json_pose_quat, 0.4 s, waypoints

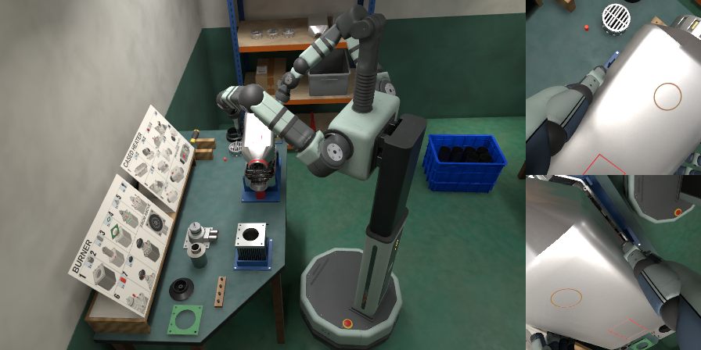R 493 -21 1116, 68 63 -37, -51 4 -86, 26, tips 46 87 62, 23 122 79, 3 130 84, -15 122 82. L 506 24 1108, -62 -57 -53, -60 -9 80, 23, tips 47 -87 63, 23 -119 84, 4 -127 88, -15 -121 82. Base. Camera -349 1053 2060, 46 -57 -68, -81 -58 -7
{"right": {"position": [0.493, -0.021, 1.116], "rotation": [0.545, -0.682, 0.471, -0.126], "gripper": 0.026, "thumb": [0.046, 0.087, 0.062], "index": [0.023, 0.122, 0.079], "middle": [0.003, 0.130, 0.084], "ring": [-0.015, 0.122, 0.082]}, "left": {"position": [0.506, 0.024, 1.108], "rotation": [0.469, 0.729, -0.485, -0.116], "gripper": 0.023, "thumb": [0.047, -0.087, 0.063], "index": [0.023, -0.119, 0.084], "middle": [0.004, -0.127, 0.088], "ring": [-0.015, -0.121, 0.082]}, "base": [0.000, 0.000, 0.000]}

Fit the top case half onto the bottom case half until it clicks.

{"right": {"position": [0.498, -0.019, 1.118], "rotation": [0.552, -0.677, 0.470, -0.131], "gripper": 0.011, "thumb": [0.047, 0.087, 0.063], "index": [0.022, 0.119, 0.083], "middle": [0.004, 0.122, 0.092]}, "left": {"position": [0.503, 0.022, 1.107], "rotation": [0.473, 0.725, -0.486, -0.121], "gripper": 0.022, "index": [0.022, -0.116, 0.086], "middle": [0.004, -0.129, 0.085], "ring": [-0.015, -0.122, 0.082]}}
